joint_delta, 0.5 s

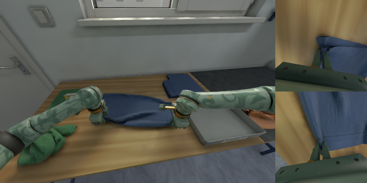R joints 101 47 -112 120 -128 82 -36, 428 -191 18, 9 2 -100, 100 -2 9, 9. L joints 56 40 -55 115 103 -129 18, 452 193 18, 9 0 -100, 99 5 9, 9. Torso joints 289. Base. Head 0 42. Camera 169 0 492, 74 0 -67, 0 -100 0

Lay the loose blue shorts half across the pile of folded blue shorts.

R531526511547453503532495 L533514509555496471543496 T499
